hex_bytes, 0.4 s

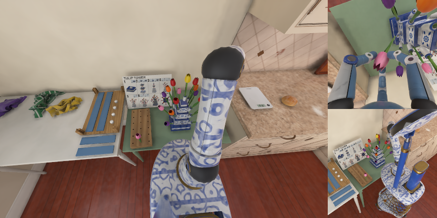R 315 570 464, -10 99 0, -75 -8 65, 29, tips 0 -23 146, 19 10 146, -20 11 146. Base. Camera 866, 0 82 57, 100 0 0

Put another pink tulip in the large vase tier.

81480982B800800800E70800800800800800800800800800800800800
